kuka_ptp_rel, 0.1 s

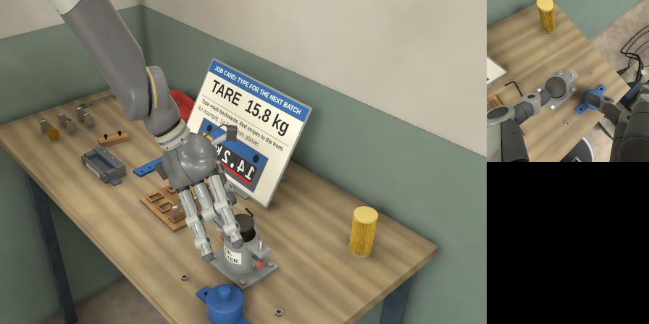R joints 49 39 14 119 66 -19 33, 517 -386 161, 32 -40 -86, -69 -72 8, 63, tips 0 -44 169, 30 125 157, 0 42 171, -30 122 159. Torso joints 927. Base. Camera -11 -1001 818, 56 61 -56, 74 -68 0

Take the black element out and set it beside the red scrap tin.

PTP_REL {A1 1.85, A2 0.67, A3 2.06, A4 0.57, A5 -2.99, A6 -2.06, A7 3.33}
